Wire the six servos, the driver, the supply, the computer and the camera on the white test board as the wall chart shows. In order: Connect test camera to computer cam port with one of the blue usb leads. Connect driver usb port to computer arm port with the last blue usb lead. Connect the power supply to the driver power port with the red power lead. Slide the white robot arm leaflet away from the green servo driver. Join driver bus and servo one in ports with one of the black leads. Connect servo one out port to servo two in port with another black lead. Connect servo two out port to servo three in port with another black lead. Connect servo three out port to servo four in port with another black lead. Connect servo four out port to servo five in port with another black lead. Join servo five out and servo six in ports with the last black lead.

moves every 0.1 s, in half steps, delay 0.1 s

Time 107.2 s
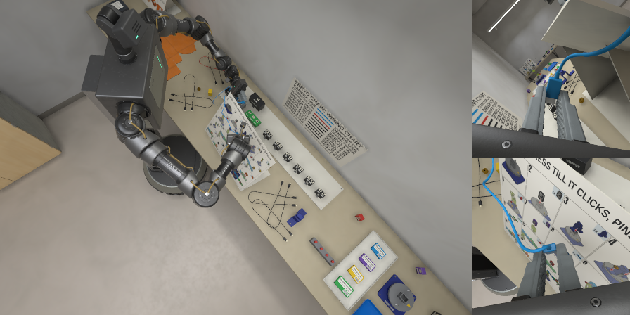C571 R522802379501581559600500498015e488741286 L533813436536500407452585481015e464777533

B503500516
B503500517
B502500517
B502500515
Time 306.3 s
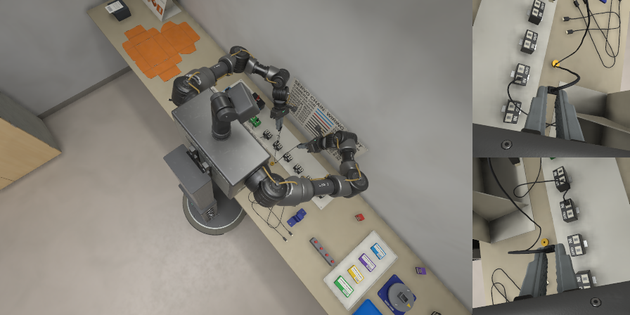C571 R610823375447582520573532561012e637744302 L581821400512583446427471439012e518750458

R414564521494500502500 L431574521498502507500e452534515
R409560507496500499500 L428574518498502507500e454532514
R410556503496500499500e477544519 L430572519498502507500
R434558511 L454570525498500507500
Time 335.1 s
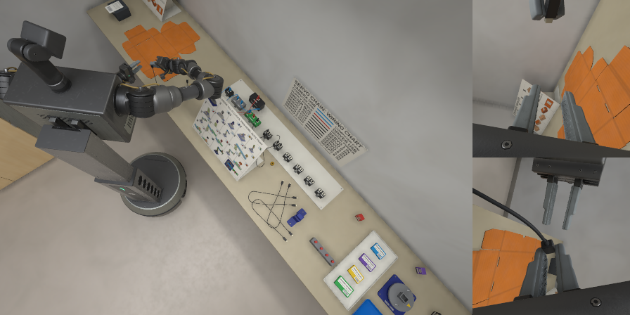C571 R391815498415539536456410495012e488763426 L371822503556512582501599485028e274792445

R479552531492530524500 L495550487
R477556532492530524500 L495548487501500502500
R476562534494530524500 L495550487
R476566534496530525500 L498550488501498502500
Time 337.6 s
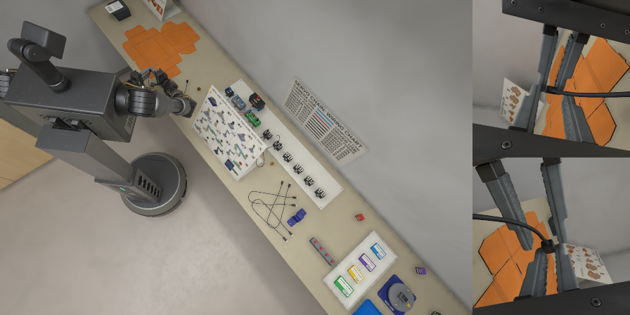C571 R380846514432510573501401515012e450799418 L378846510555514582498599485028e292799438

hold
L498500501500500500472
hold
hold
hold
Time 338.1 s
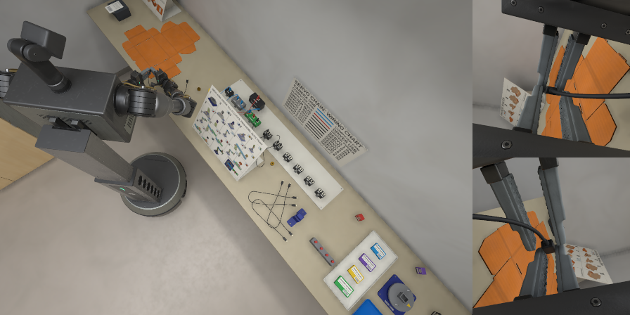C571 R380846514432510573501401515012e450799418 L378846510555514582498599485016e292799438

hold
hold
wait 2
R500498500500500500514
R500498500500500500512
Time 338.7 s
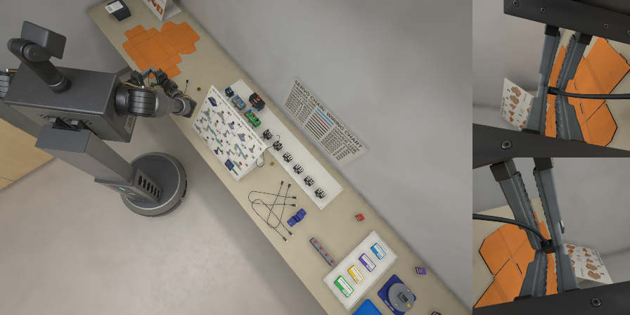C571 R380846514432510573501401515012e450799418 L378846510555514582498599485012e292799438

hold
hold
R509500490 L495496491
R524498472 L485494476
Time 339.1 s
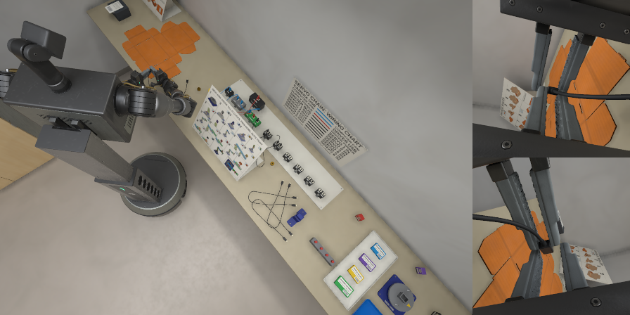C571 R380846514432510573501401515024e450799418 L378846510555514582498599485012e292799438

R543498461502502493500 L475496471492504501500
R555502459504502482500 L470496475484508502500
R555508469504502471500 L470496487475512503500e424464538
R546512486506502464500 L476500498470514505500
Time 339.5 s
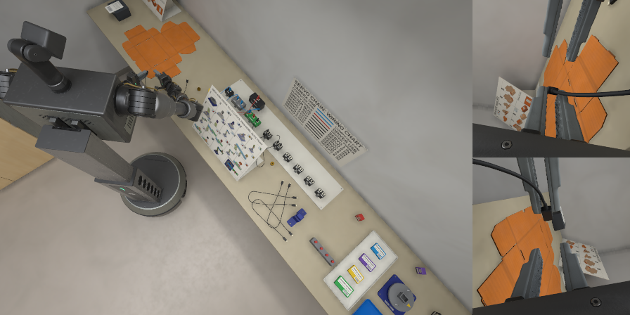C571 R389846507434515574493401514024e460798412 L373845505557521579497597477012e283798439

R540514498505502462500e538474505 L479502507468514505500
R537514502505502462500e531476508 L480502509465512504500
R539514501507502461500e527480505 L479500507465508504500
R537516497507502461500e524484502 L482500504468506505500
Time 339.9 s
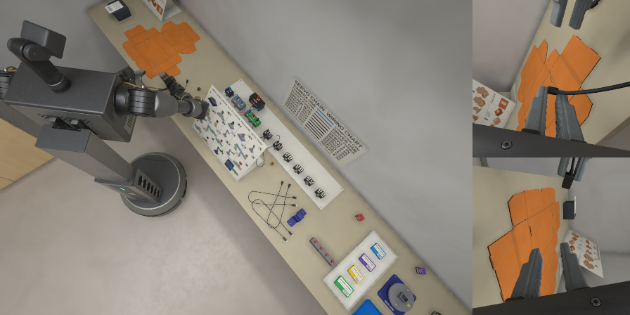C571 R397849506441529576467406510024e468793412 L368845506563539567491590456012e271789447

R540514498507504461500e520484503 L484500504468504505500
R540514498505504462500e518486502 L483502506468504505500
R539514501505504462500 L484502508468502505500
R539514501505502462500 L483502506468502505500
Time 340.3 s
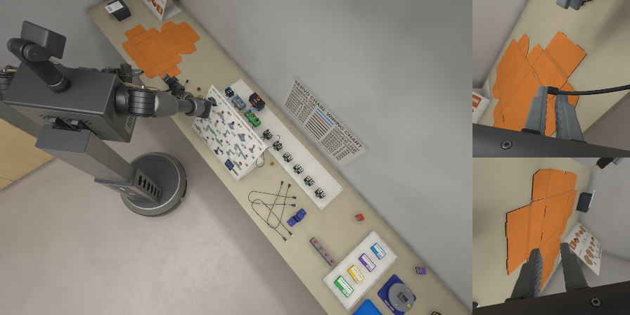C571 R405852506452539579443418507024e473790412 L365846507563555556487578438012e265781453

R540514500505502462540 L485500505466500506500
R540512498507504461540 L483500506466498506500
R538512499507504461540 L483500506465498509500
R538512499505504462531 L482502504465498509500
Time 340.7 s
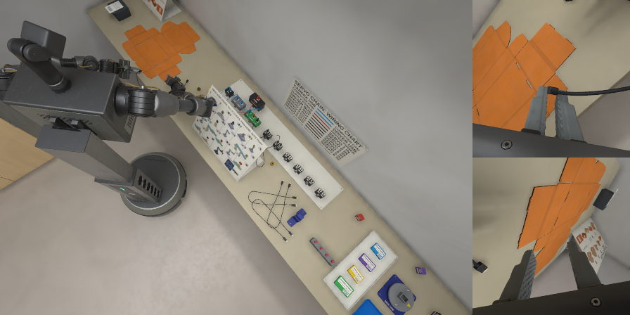C571 R413855506466547582424436505048e475788412 L361846508560568542485561422012e264775458

R540512500505504462500 L483500506465496509500
R540512500507504461500 L485500505464494507500
R540512500507502461500 L485500505464494507500
R540510500505502462500 L482502504465494509500
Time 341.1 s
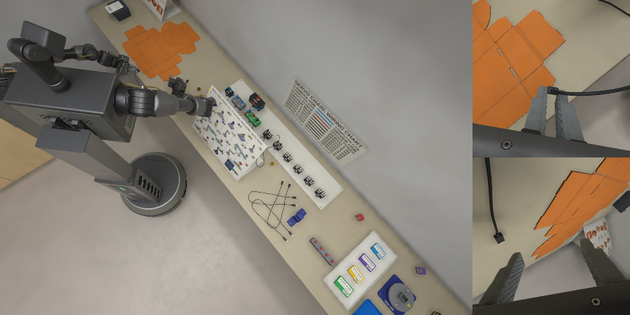C571 R421857506481550584409458504072e475788412 L358846509556579525486539409012e267769464

R540508500505504462500 L484500504465494509500
R538508499508504463500 L484500504465494509500
R536510500507504466500 L487498505467494510500
R532508499505502468500 L487498505473496508500
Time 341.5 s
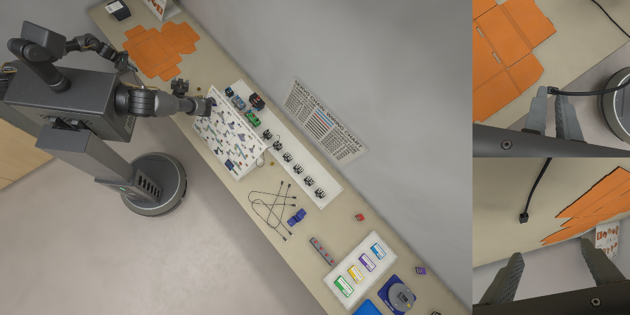C571 R429859506496549587401484505072e474789412 L355846510550586507488515402012e274764468

R525504499504502475500 L491500503479496507500
R517504500503502484500 L492500501485496505500
R511502500503502490500 L496500499491498503500
hold
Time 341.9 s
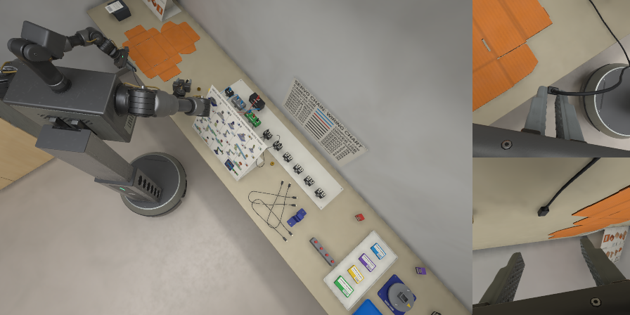C571 R434860506505547588400499506072e472790413 L353846511546588496491500400012e282761471

hold
hold
R500508511500512500460
R498518524500524500460
